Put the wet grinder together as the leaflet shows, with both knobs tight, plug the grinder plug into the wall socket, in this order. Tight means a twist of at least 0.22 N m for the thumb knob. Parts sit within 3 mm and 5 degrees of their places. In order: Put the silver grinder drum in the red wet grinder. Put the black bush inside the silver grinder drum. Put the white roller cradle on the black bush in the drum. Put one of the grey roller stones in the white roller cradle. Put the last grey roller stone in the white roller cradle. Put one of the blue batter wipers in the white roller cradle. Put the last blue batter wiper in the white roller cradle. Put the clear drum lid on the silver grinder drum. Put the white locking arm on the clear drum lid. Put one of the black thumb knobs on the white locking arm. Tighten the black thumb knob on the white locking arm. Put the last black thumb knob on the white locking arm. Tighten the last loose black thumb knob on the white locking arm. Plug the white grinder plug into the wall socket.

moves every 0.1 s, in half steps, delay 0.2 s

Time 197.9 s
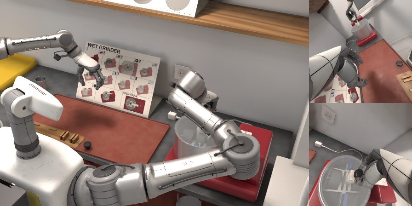C536 R552735547502600496570502572015t515528634i517572635m507547574r489544565e565692446 L433740608500600499403500525054t513484634i526415636m507414636r489456571e335683571

R501498498501534498500t502528491m500500497r500501497
R500498500501544498500t503528491m500501497r500501498
R498498499501546498500t503529490e488496547
R498498499499546497500t503529490m500501498r500502499
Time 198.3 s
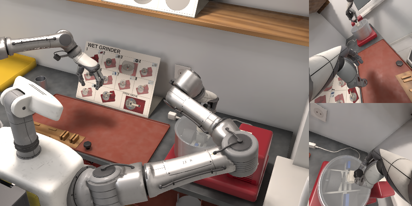C536 R552735547501600496580501560015t515528634i518572635m507547570r489545562e564692448 L432740608500600499403500525054t513484634i526415636m507414636r489456571e335683571

R500498500499546497500t503528490m500501499
R500498500499548497500t503528490e484488547
R499498497499548497500t503528491e479466544
R499498497500548496500t503529490e476456541
